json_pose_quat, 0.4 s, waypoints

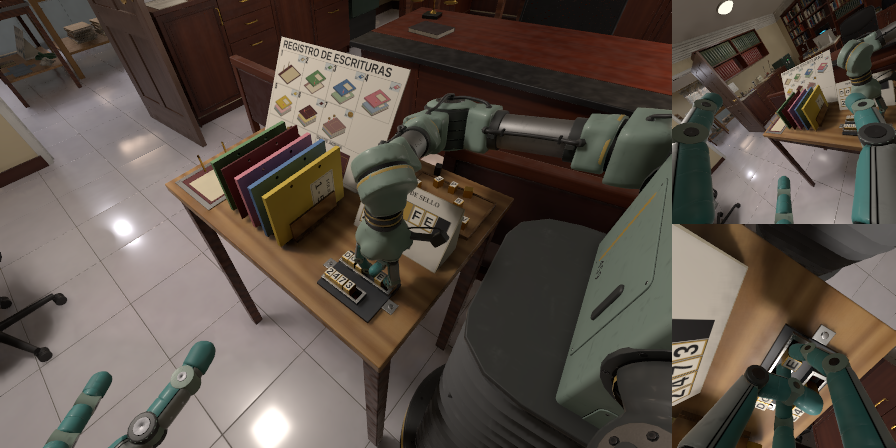R 385 33 885, -2 -1 -100, 11 99 -1, 24, tips 0 29 102, 14 7 148, -13 7 148. L 433 390 1175, 54 -84 -7, -84 -54 -3, 142, tips 0 82 147, 71 -41 147, -71 -41 147. Camera 211 345 1411, 46 -51 -73, -80 -60 -8
{"right": {"position": [0.385, 0.033, 0.885], "rotation": [0.010, -0.055, -0.998, 0.007], "gripper": 0.024, "thumb": [0.000, 0.029, 0.102], "index": [0.014, 0.007, 0.148], "middle": [-0.013, 0.007, 0.148]}, "left": {"position": [0.433, 0.390, 1.175], "rotation": [0.315, 0.638, -0.359, 0.604], "gripper": 0.142, "thumb": [0.000, 0.082, 0.147], "index": [0.071, -0.041, 0.147], "middle": [-0.071, -0.041, 0.147]}}

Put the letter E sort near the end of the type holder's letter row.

{"right": {"position": [0.385, 0.032, 0.886], "rotation": [0.009, -0.055, -0.998, 0.006], "gripper": 0.028, "index": [0.017, 0.009, 0.148], "middle": [-0.016, 0.009, 0.148]}, "left": {"position": [0.433, 0.389, 1.175]}}
